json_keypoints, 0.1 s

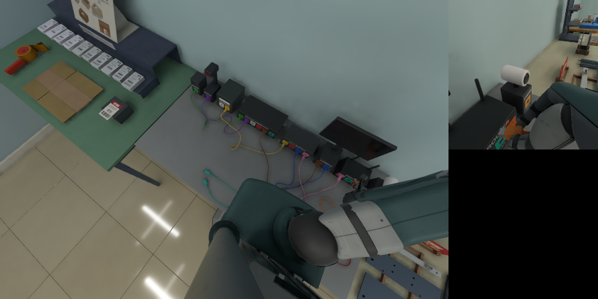R 412 -243 122, 62 16 -77, 11 -99 -12, 3, tips 14 34 125, 16 59 126, 7 45 63. Base. Head 31 69. Camera -12 202 903, 31 19 -93, 52 -85 0
{"arm": {"points": [337.1, -263.1, 213.8, 410.4, -232.2, 123.2, 412.8, -254.7, 120.4], "thumb": [13.5, 34.2, 124.6], "index": [15.5, 59.0, 126.1], "middle": [6.7, 45.0, 62.9]}, "base": [0.0, 0.0, 0.000], "head": [0.547, 1.200]}

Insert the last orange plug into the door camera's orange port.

{"arm": {"points": [321.2, -284.9, 198.9, 400.6, -263.9, 110.8, 401.3, -283.8, 108.9], "thumb": [14.9, 46.2, 120.9], "index": [17.3, 47.2, 122.2], "middle": [6.7, 45.1, 62.9]}}
